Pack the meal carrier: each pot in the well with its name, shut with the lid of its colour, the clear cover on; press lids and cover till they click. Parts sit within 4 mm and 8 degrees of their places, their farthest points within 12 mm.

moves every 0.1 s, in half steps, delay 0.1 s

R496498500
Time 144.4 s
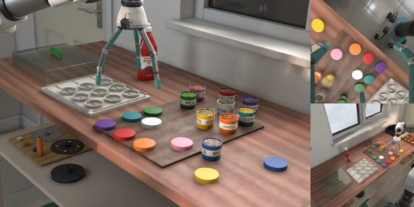C522 R490616574500600500423500564175t500404700i583548700m417548700e474533487

B500499502
B498497509
B496494517
B494490526
B493487535
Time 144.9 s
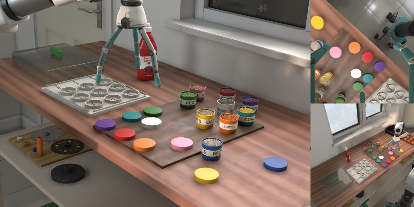C522 R490615577500600500420500560175t500404700i583548700m417548700e478533490

B492484543
B490481550
B489479557
B488477564
B487475569
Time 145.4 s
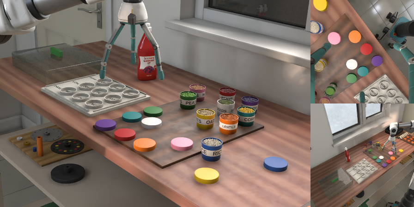C522 R489616593500600500410500544175t500404700i583548700m417548700e494533505

B486473574
B486471577
B485470580
B485469582
B485469583
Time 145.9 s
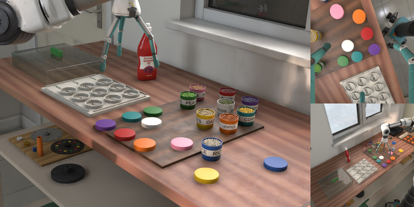C522 R482616615500600500401500516175t500404700i583548700m417548700e512533532

B485469583
B485470583
B485471581
B485472577
B486473573
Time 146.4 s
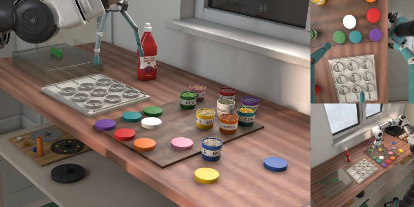C522 R468616635500600499401500485175t500404700i583548700m417548700e521533565

R496496497 B487474569
B488476564
B489479558
B490482551
B492484543
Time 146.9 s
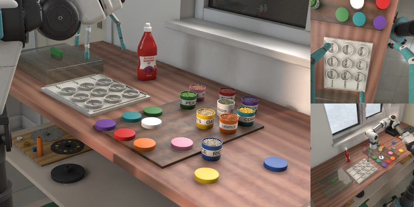C522 R453616648500600499408500462175t500404700i583548700m417548700e521533591

B493487535
B495490526
B496494518
B498497509
hold
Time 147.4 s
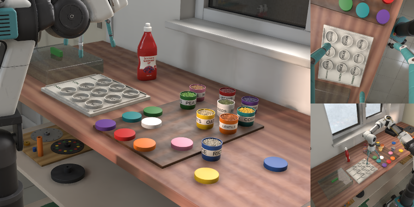C522 R447616651500600500411500455175t500404700i583548700m417548700e520532601

hold
hold
hold
R504500498
R519504498500502500500t500506500i495497500m505497500
